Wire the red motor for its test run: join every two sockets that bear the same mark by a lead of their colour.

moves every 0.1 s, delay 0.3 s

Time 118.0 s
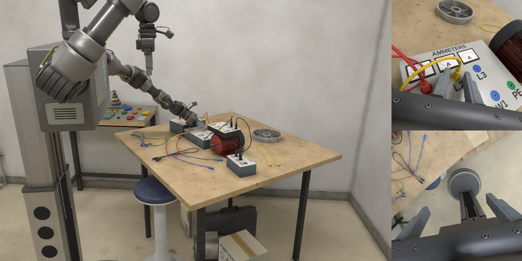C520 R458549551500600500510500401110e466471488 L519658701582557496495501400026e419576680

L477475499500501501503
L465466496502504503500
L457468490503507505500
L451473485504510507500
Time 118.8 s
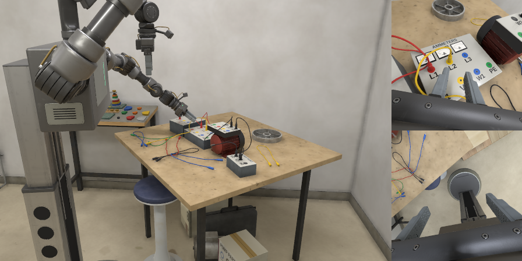C520 R458549551500600500511500401110e466471488 L499644696577563491485504401029e402559689

L443504475504517510500
L444508474503517510500
L444510474502518510500
L445514475502517509500
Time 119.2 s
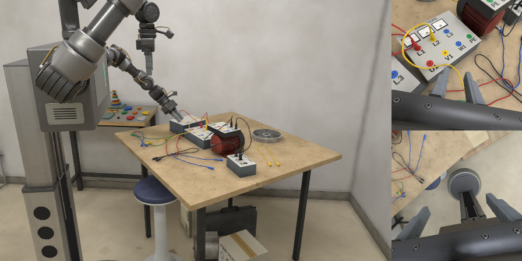C520 R458549551500600500511500401110e466471488 L479642687565573481465507407029e389548691

L446516475502517508500
L449521476501515507500
L452525478501514507500
L464529484500510505500
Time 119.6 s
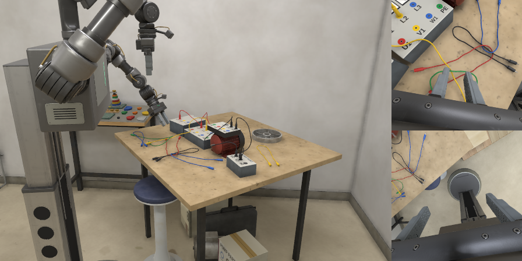C520 R458549551500600500511500401110e466471488 L457646677550581471444505417029e382541690

L479528490500506503500
L491519495
L497508499
hold
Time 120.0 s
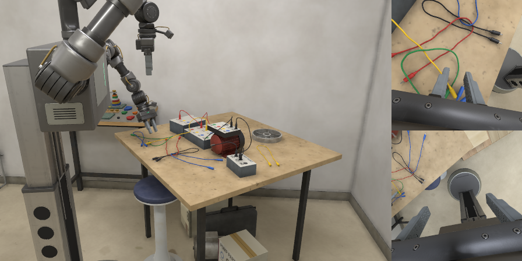C520 R458549551500600500511500401110e466471488 L441656670539585464431501428029e381541690

hold
hold
hold
L504517497
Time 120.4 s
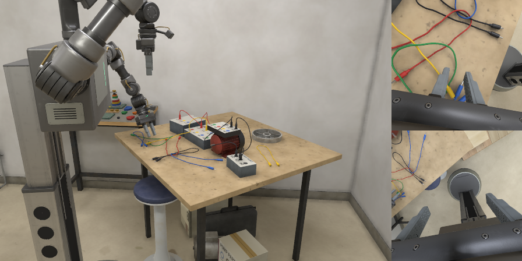C520 R458549551500600500511500401110e466471488 L439659669537585464430500428029e383544690

L507534493
L506541492500501500500
L504533496
L501520499
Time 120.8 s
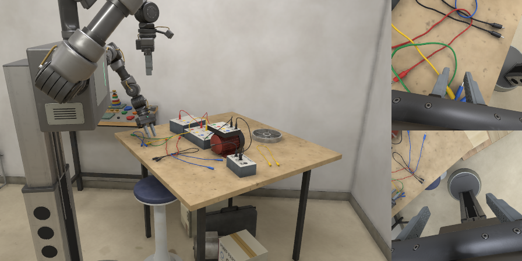C520 R458549551500600500511500401110e466471488 L440663668537585464430500428029e384545690

hold
hold
L500499500500500500471
L500500500
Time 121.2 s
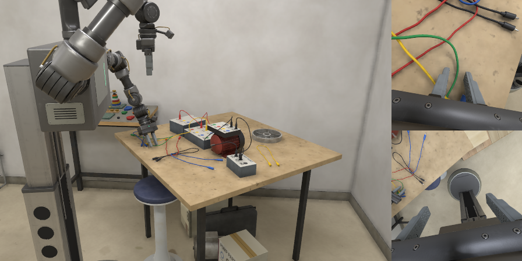C520 R458549551500600500511500401110e466471488 L442674667537585463430500429029e390556690

hold
hold
hold
hold
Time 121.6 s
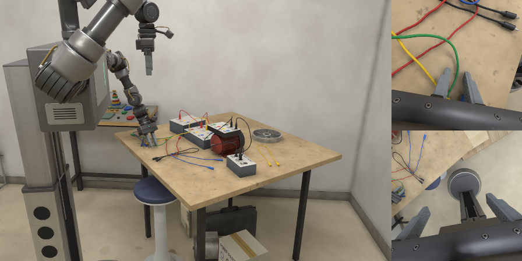C520 R458549551500600500511500401110e466471488 L442674667537585463430500429018e390556690

L500496500
L500481501
L501463504
L500448506
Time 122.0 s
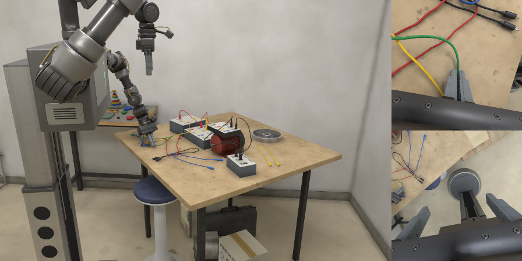C520 R458549551500600500511500401110e466471488 L442674667537585463430500429003e390556690

Re500500501 L499442507500499500500e470460499
L498443515500495500500e465462497
L497451525499490500500
L494468537499485500500
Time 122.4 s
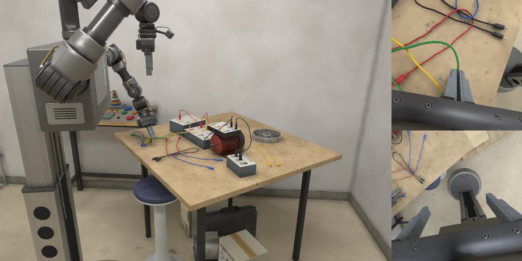C520 R458549551500600500511500401110e466471488 L442660669537585464430500429003e385547690

L494484542499482500500
L494497545500480500500
L493503545500480500500
L493505545501480500500
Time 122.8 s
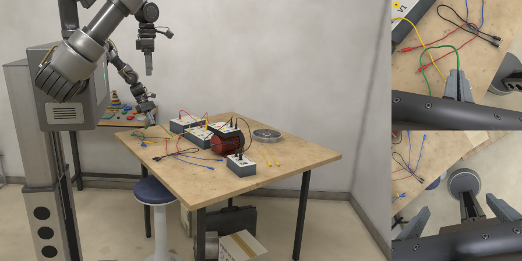C520 R458549551500600500511500401110e466471488 L440643679542585469441500419003e373534689

L492505545501480500500
L493505544501480500500
L493506545500480500500
L493506545500480500500
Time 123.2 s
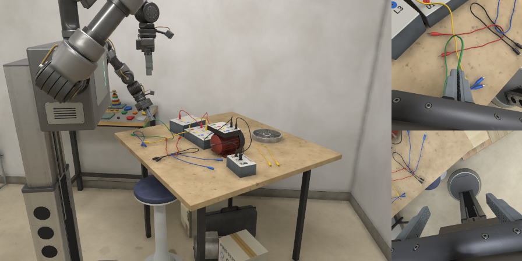C520 R458549551500600500511500401110e466471488 L437644697549585481465500406003e371533688

L492506545501480500500
L492505545501480500500
L492506544501480500500e504512502
L495512541500481500500
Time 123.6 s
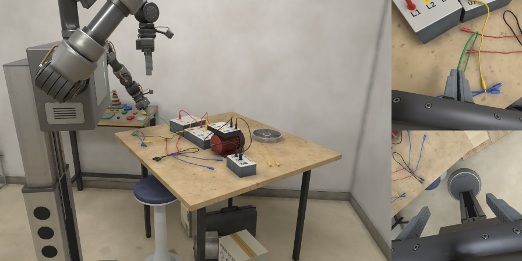C520 R458549551500600500511500401110e466471488 L434646714552585495491499400003e372535688

L500519537501482500500
L508530524501487500500
L516536511501492500500
L520539500
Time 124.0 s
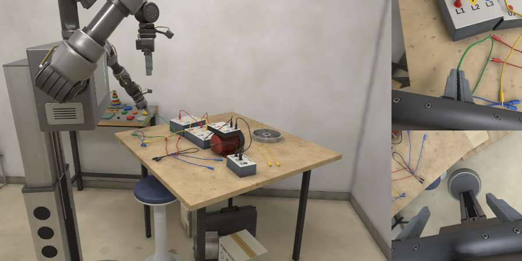C520 R458549551500600500511500401110e466471488 L431650731552585508517499401003e374539689

L520538495
L518535493
L515530494500500500525
L510519496
